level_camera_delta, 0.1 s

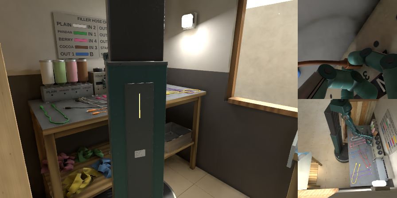R -300 253 1283, -22 88 42, -55 -46 69, 21, tips 0 29 107, 9 5 147, -15 9 151. Base. Camera 298, 0 25 97, 100 -1 0

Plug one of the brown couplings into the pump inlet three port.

R488496510494498510485t500500500i482489487m524486484 B500500500
